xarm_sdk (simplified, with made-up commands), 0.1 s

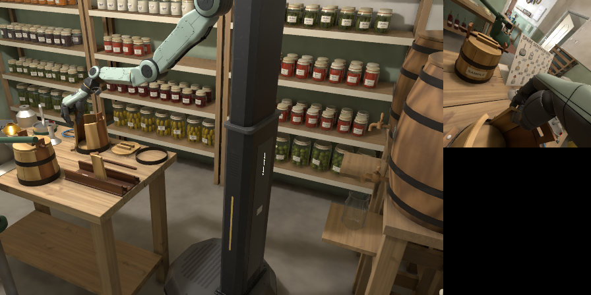R 759 198 152, 6 7 -100, 55 83 9, 3, tips 19 45 148, 31 66 150, 8 68 150, -13 52 67. Base. Camera -713 1124 837, 49 -75 -45, -83 -56 3
arm.set_servo_cartesian([759.5, 198.2, 152.5, 175.1, 0.6, 146.2])
arm.set_gripper_position(24)
arm.move_thumb(18.7, 44.7, 148.2)
arm.move_index(30.8, 66.0, 150.1)
arm.move_middle(7.8, 68.0, 149.6)
arm.move_ring(-13.3, 52.2, 66.9)
base.move(0.0, 0.0, 0.0)

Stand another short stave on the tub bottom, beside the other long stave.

arm.set_servo_cartesian([759.4, 198.1, 152.3, 175.0, 0.6, 146.2])
arm.set_gripper_position(42)
arm.move_thumb(18.7, 43.7, 148.2)
arm.move_index(30.8, 67.9, 150.4)
arm.move_middle(7.9, 69.8, 149.8)
arm.move_ring(-13.3, 52.3, 66.9)
base.move(0.1, 0.0, 0.0)
